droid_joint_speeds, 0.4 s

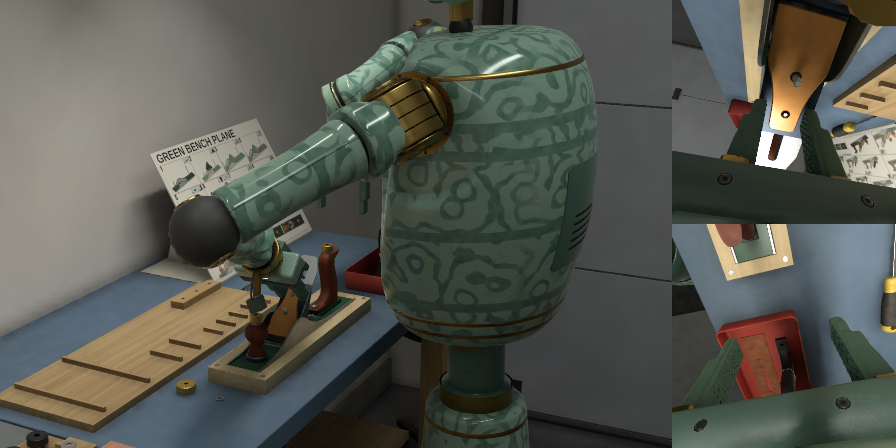R joints 102 47 -111 131 109 -88 20, 374 -177 1073, 1 1 -100, 100 0 1, 80. L joints 60 56 -95 123 86 -37 159, 345 80 984, 0 -71 -70, 100 1 -1, 32. Torso joints 458. Base. Camera -453 1501 1616, 43 -85 -30, -89 -45 0

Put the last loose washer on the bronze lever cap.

[0.00, 0.00, 0.00, 0.00, 0.00, 0.00, 0.00, 0.27, 0.32, 0.38, 0.03, 0.26, 0.35, -0.46, -0.24, 0.78, 0.000, 0.000, 0.000, 0.000]
